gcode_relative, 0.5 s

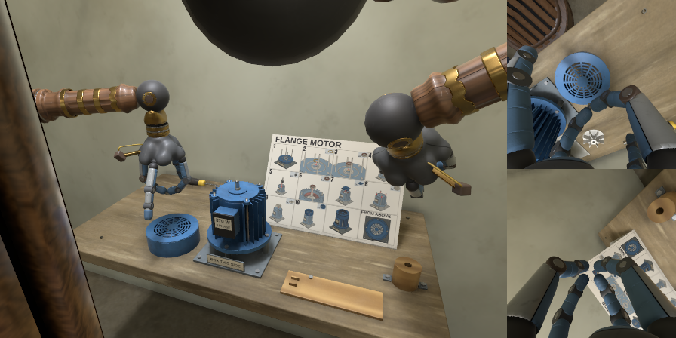R 579 -412 289, 78 -26 -57, 12 95 -27, 19, tips 0 -19 179, 19 0 178, 0 19 178, -20 0 178. L 515 231 153, 1 0 -100, -24 97 0, 4, tips 0 11 162, 124 0 173, 0 -12 162, -122 0 174. Base. Camera -138 -316 569, 85 35 -39, 37 -93 -2

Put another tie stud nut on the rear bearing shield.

T1 G91 G1 X0.0 Y-0.7 Z-0.3 A0.0 B0.0 C0.0 S19.2
T2 G91 G1 X-10.7 Y-83.5 Z55.7 A-0.1 B0.2 C43.0 S0.0
T2 M100 (index) -2.1 0.0 0.9
